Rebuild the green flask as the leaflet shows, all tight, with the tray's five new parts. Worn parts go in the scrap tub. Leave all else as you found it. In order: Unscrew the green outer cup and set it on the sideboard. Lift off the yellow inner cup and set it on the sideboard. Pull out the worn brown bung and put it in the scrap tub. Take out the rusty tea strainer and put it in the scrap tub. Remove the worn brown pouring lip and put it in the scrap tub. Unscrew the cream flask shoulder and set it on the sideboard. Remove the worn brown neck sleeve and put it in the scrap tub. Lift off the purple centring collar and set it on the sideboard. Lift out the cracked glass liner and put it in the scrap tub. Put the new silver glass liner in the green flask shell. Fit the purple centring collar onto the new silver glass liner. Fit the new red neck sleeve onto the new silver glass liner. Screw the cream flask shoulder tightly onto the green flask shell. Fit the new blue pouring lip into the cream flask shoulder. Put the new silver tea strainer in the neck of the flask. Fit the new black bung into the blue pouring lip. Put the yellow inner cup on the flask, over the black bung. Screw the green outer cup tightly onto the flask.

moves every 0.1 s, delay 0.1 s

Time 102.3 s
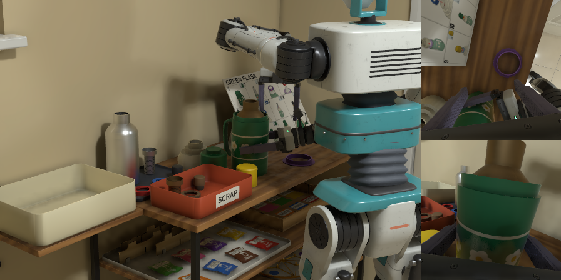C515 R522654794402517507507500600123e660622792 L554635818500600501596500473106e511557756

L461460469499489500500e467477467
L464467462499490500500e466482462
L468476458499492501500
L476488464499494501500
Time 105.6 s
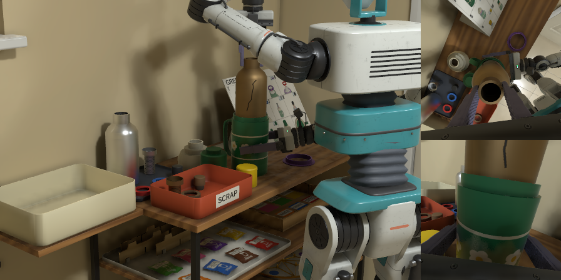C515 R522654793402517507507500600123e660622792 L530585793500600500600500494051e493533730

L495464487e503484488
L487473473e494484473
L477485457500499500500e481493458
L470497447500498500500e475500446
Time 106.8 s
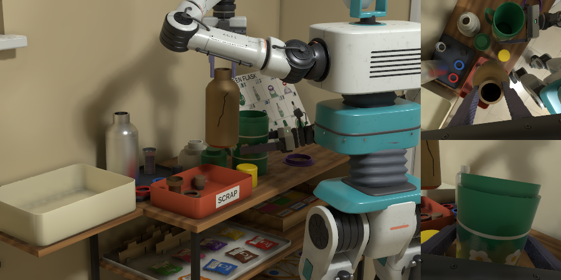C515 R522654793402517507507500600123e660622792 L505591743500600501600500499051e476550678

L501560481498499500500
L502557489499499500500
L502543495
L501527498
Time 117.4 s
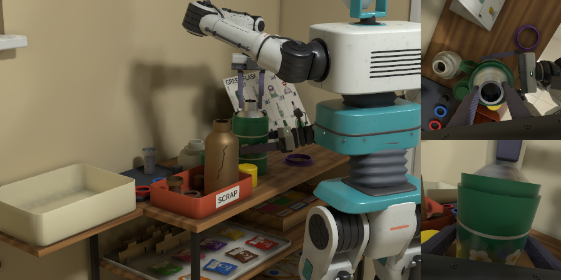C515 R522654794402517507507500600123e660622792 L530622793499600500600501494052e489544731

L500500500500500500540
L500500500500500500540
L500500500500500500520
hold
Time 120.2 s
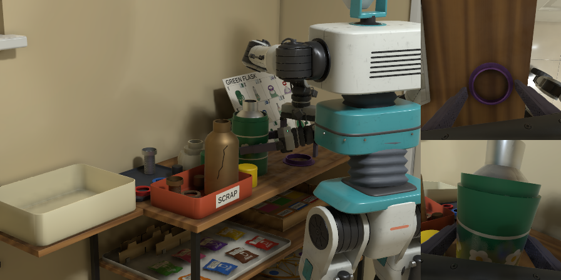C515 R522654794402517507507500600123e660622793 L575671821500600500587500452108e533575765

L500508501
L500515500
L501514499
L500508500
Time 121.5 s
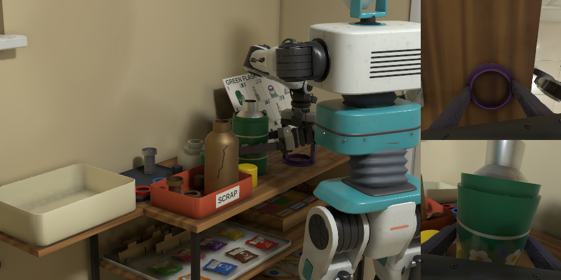C515 R522654794402517507507500600123e660622793 L575676821500600500588500452091e534579765

L500500500500500500490
L500496500500500500490
L500489500
L500475502
L499458506
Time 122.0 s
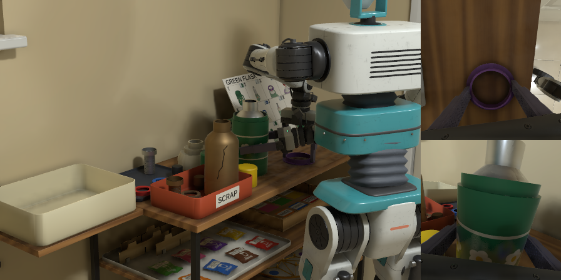C515 R522654794402517507507500600123e660622793 L575674821500600500587500452091e534578765

L497446510e498469502
L494441511500499500500e497466500
L490440508e493469498
L484441503499499500500e489470495
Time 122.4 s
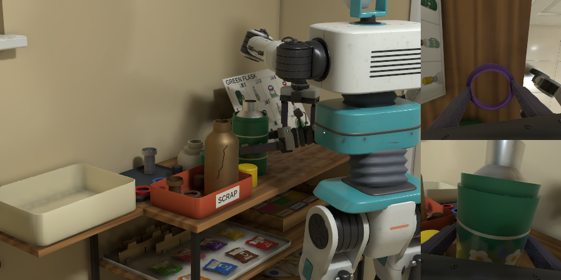C515 R522654794402517507507500600123e660622792 L573649825500600501588500452091e530562765

L478443496499499500500e482467490
L474446488
L469451479500499500500
L465457472499498500500
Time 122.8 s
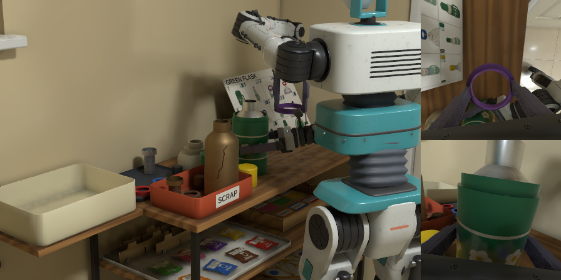C515 R522654794402517507507500600123e660622793 L565628823500600501588500453091e523552761

L462464467e460478470
L459471463499499500500e460479465
L456481460
L455491458499499500500
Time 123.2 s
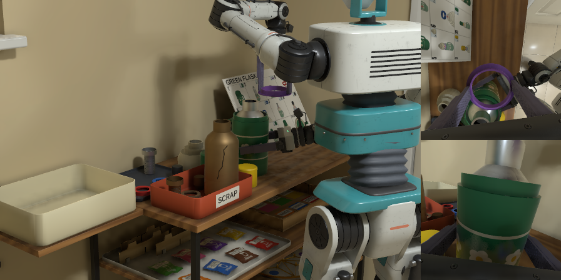C515 R522654794402517507507500600123e660622792 L547610808500600502589500455091e500540743

L459502464
L468513474
L480522484
L491527494e494508496
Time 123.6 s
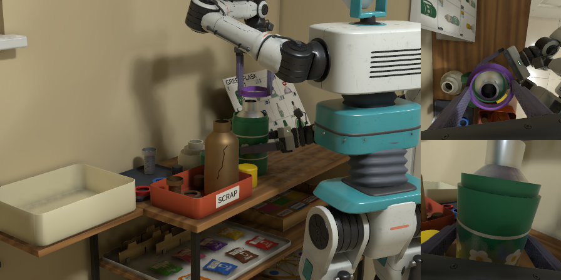C515 R522654793402517507507500600123e660622792 L532611795501600501590500456091e490542732

L498527499
L501523500
L500516499
L500507500
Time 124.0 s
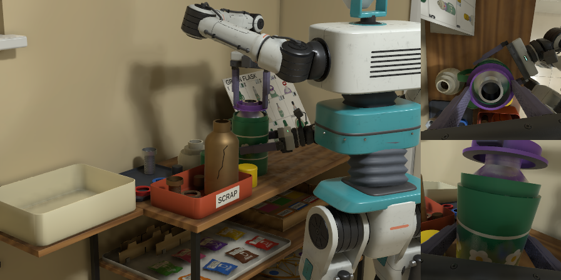C515 R522654793402517507507500600123e660622792 L530622793500600500590500456091e488546731

L500501500
hold
hold
L500501500
L500503500499499500500
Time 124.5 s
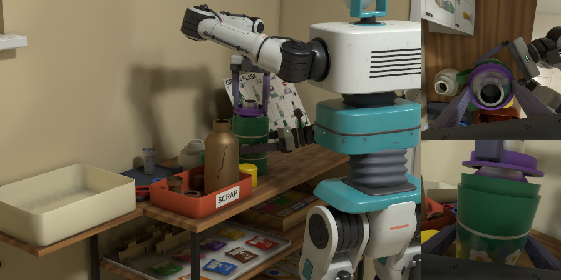C515 R522654793402517507507500600123e660622792 L530624793500600501590500456091e488547731

L500506500
L500507499500500500500
L500505499
hold
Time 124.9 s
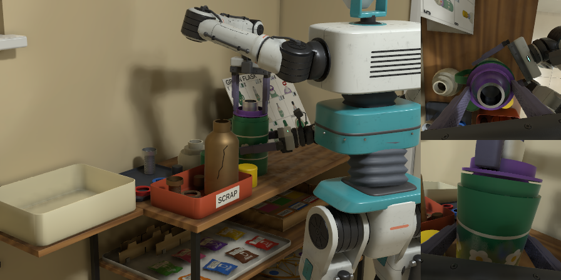C515 R522654793402517507507500600123e660622792 L530626793500600500590500456091e488548732

hold
L501500500500500500515
hold
hold
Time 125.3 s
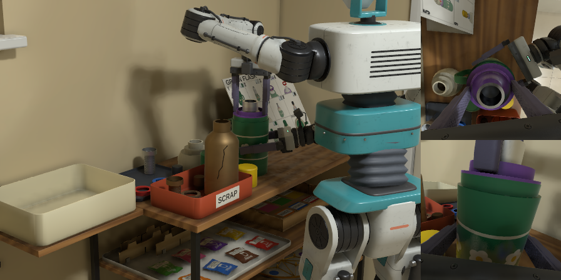C515 R522654793402517507507500600123e660622792 L530626793500600500590500456091e488548731

hold
hold
hold
L500497500
L500492500
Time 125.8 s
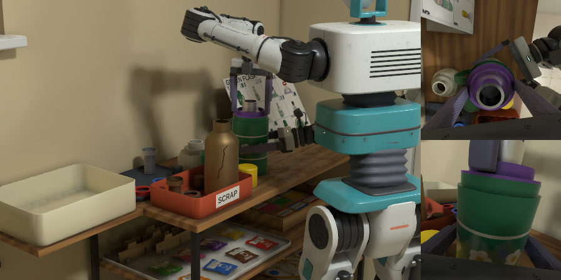C515 R522654793402517507507500600123e660622792 L530626793500600500590500456106e488548732

L495487494500498500500
L488486483500493500500
L477490471500487500500
L463497461500480500500e478501453
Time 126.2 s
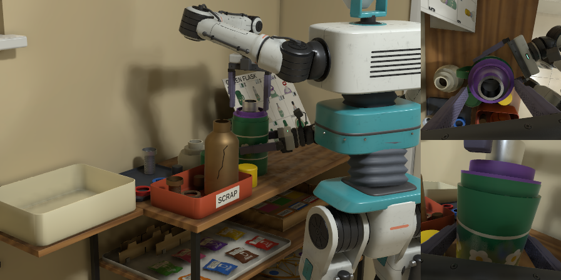C515 R522654794402517507507500600123e660622792 L527622790500600500592500460106e486547727

L453505457499475500500e477507444
L449513458499472500500e481513444
L447519462499469500500
L447523467499467500500
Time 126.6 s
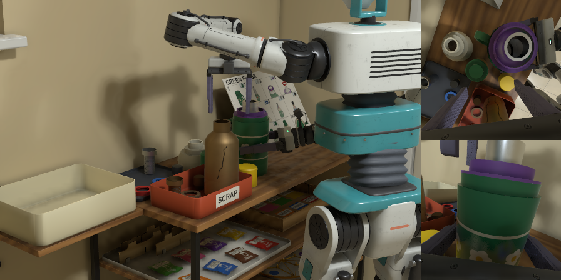C515 R522654794402517507507500600123e660622792 L509623772500600501600500495106e476550705

L446527469499466501500
L446529471499465501500
L446530473500465501500
L447532473500466501500
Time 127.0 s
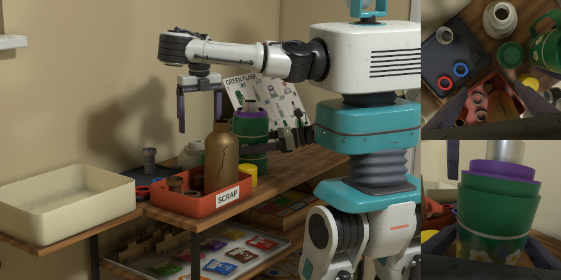C515 R522654793402517507507500600123e660622792 L485635759501600500589499545106e473559685

L447534474500467501500
L448535476500468501500
L450537476500470501500
L453541477500473501500
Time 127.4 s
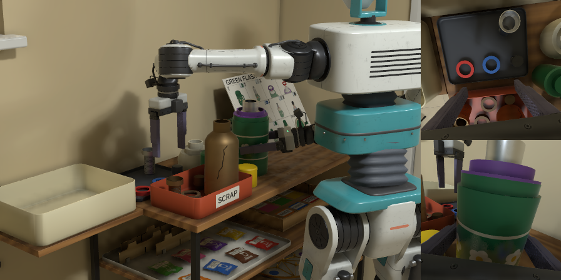C515 R522654793402517507507500600123e660622792 L462649747500600500556500583106e474565675

L461542481500477501500
L474540488500483501500
L487530494500489501500
L496514498
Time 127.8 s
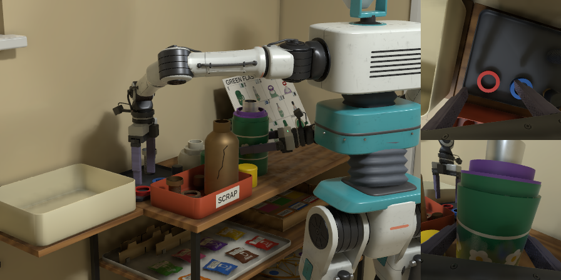C515 R522654793402517507507500600123e660622792 L446667739500600500524500597106e474568677

hold
L500499501
hold
hold
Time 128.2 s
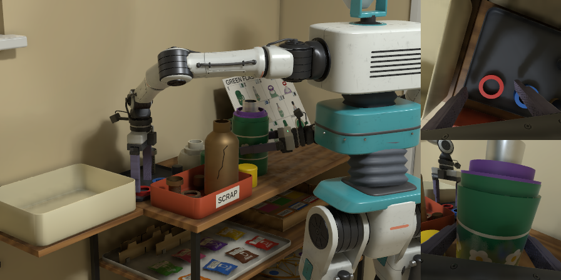C515 R522654793402517507507500600123e660622792 L444671738500600500520500598106e474569678

hold
L501500500500500500473
hold
hold
hold
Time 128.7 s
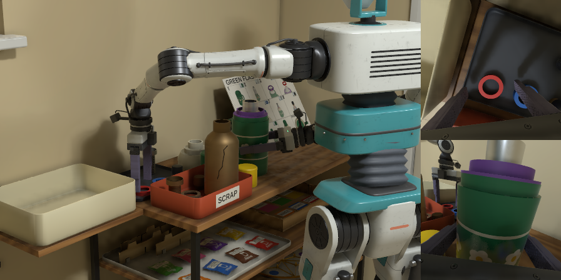C515 R522654793402517507507500600123e660622792 L445671738500600500520500598087e474569678

hold
hold
L500501500
L501507500
L502513500501500499500
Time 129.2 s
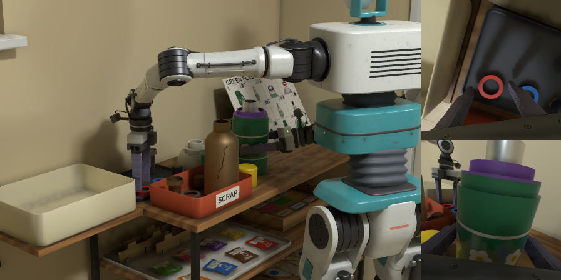C515 R522654793402517507507500600123e660622792 L445671738500600500520500598079e474569678

L502513500
L501509500
hold
hold
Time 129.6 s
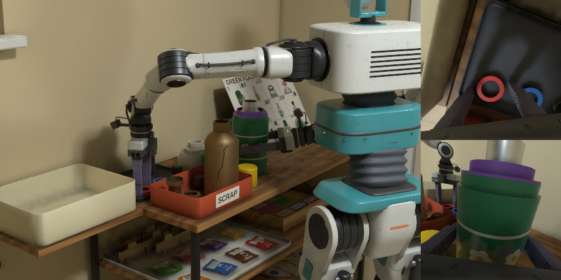C515 R522654794402517507507500600123e660622792 L445676739501600501520499598079e474570680

hold
L500500499500500500460
L500500499500500500460
L500500500500500500460
hold
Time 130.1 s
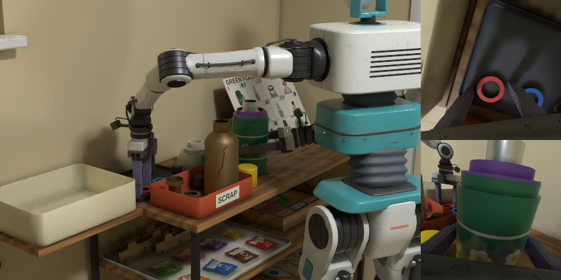C515 R522654794402517507507500600123e660622792 L445676738500600501520499598079e474570680

L500500500500500500460
L501500500500500500460
L501500500500500500490
L500500500500500500490
L499496500500500500490
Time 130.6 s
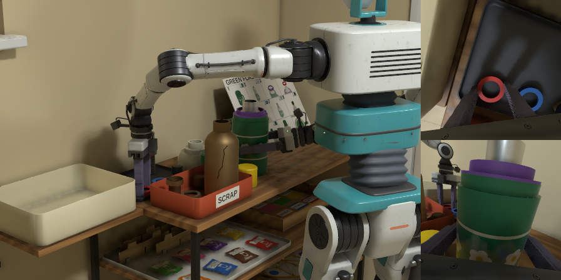C515 R522654794402517507507500600123e660622792 L445676739500600501520499598059e474570680

L500489500
L506476503
L515461509
L526454517
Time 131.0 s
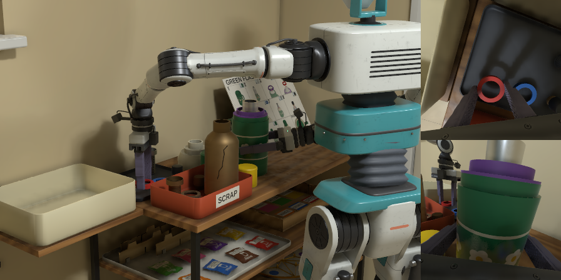C515 R522654794402517507507500600123e660622792 L447669739500600501520499598059e474569677

Re501499501 L536454524e500490501
L542457528
L545459529499499499500
L547461529
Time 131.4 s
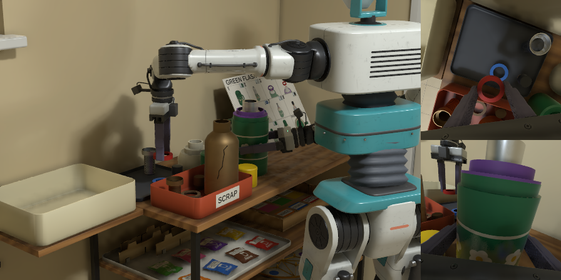C515 R522654794402517507507500600123e660622792 L463649750500600501520499598059e474565676

L547462530
L547462530e499483528
L547463531e501479533
L547464531500499500500e503479536
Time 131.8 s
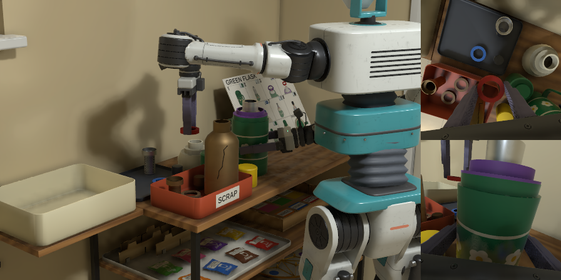C515 R522654793402517507507500600123e660622792 L483632763500600500519500598059e473560687

L548465531e506479539
L550468532e510478542
L551471533e514478544
L552477534501500499500e518480546
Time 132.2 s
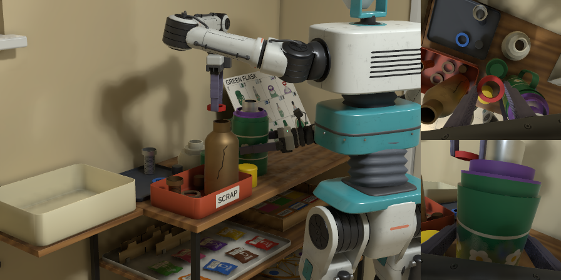C515 R522654793402517507507500600123e660622792 L504617777500600500518500598059e476550704

L553483535501499499500e522483547
L548493530e522489541
L537504523
L522509514
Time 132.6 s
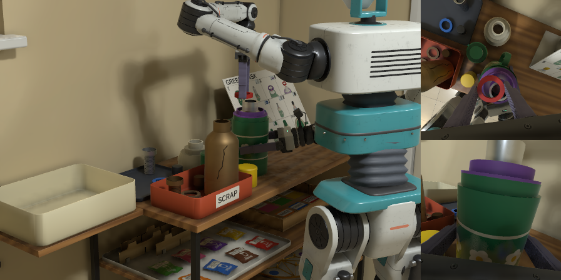C515 R522654793402517507507500600123e660622792 L527613792500600500517500598059e487543728

L509508506
L502504501
hold
hold
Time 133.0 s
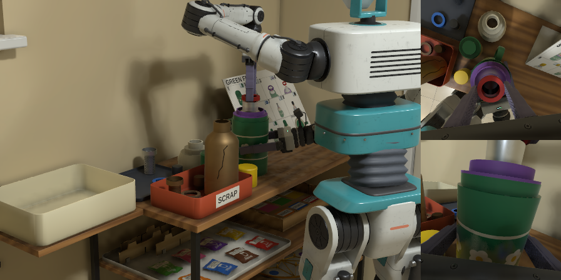C515 R522654794402517507507500600123e660622792 L530615793501600501517499598059e488543730

hold
L499502500
L499503500
L499504500
L500505500
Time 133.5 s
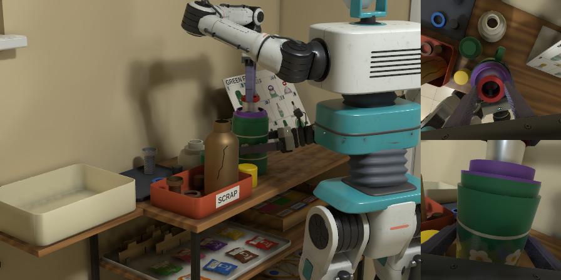C515 R522654794402517507507500600123e660622792 L530615793501600501517499598059e488544730

L500506500
L500506500
hold
L500501499
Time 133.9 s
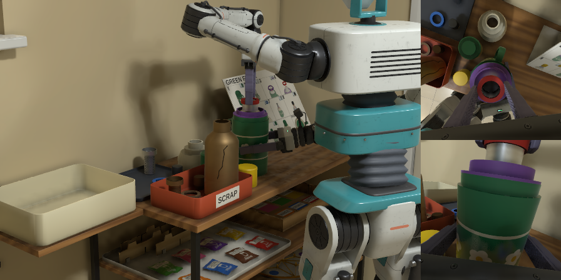C515 R522654794402517507507500600123e660622792 L529618793500600501517499598059e488545730

hold
hold
L500501500500500500536
hold
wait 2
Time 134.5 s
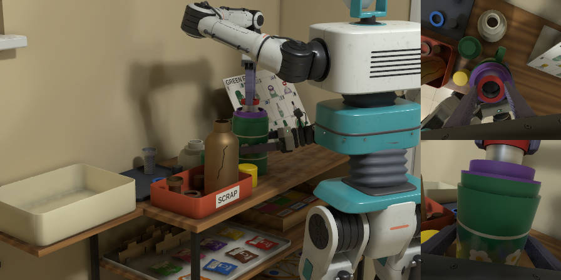C515 R522654793402517507507500600123e660622792 L529618793500600501517499598059e488545730

hold
hold
L500499500
L500494500
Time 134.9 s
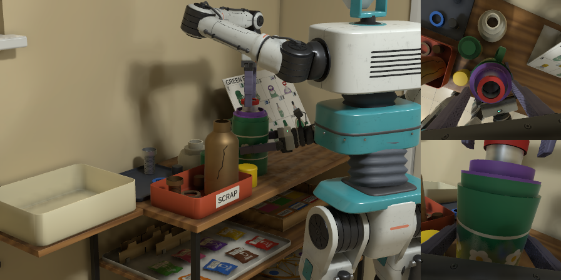C515 R522654794402517507507500600123e660622792 L529618793500600501517499598095e488545730

L499489500
L491490502
L481496504
L467509509
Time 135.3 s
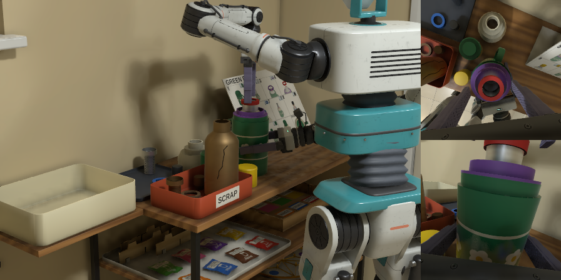C515 R522654794402517507507500600123e660622792 L527615794500600501518499598095e487545729

L457521514e495511498
L454529518
L454533519
L455536519500500501500
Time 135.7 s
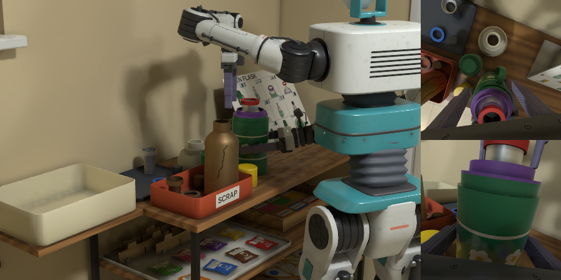C515 R522654793402517507507500600123e660622792 L511622799501600500517500598095e485549728

L457538518
L460541517
L464543516
L474541512e508521515
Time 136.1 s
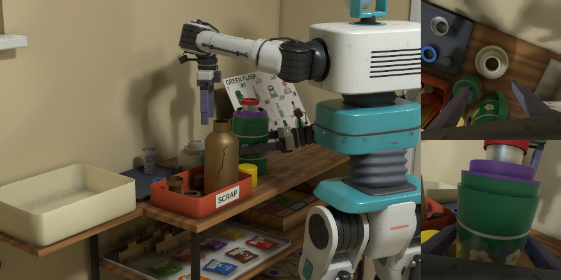C515 R522654794402517507507500600123e660622792 L492639807501600500517500598095e486559733

L485535507
L493520503
hold
hold
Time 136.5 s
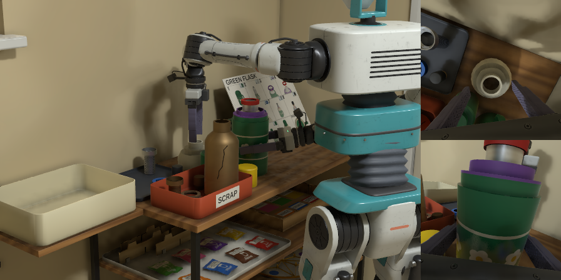C515 R522654794402517507507500600123e660622792 L484653810500600500517500598095e489567737

hold
L501510501
L501519501
L501522501
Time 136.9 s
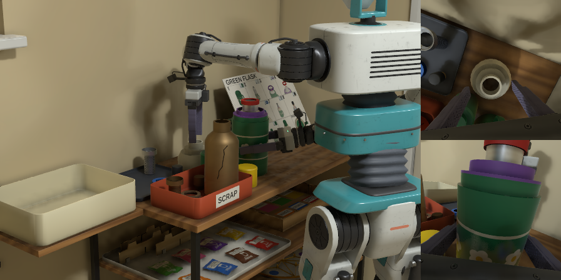C515 R522654794402517507507500600123e660622792 L484656810500600500517500598095e489569738

L500520500
L500515500
L500509500
L500504500
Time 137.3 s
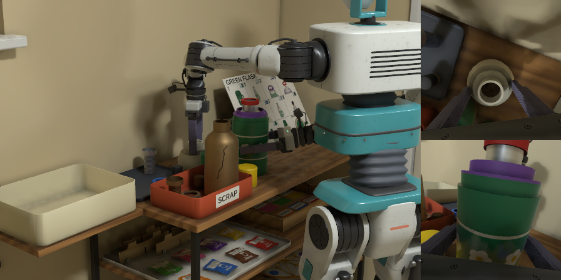C515 R522654794402517507507500600123e660622792 L485663810500600500518500598095e490573739

hold
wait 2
L500500500500500500460
L500500500500500500460
L500500500500500500460
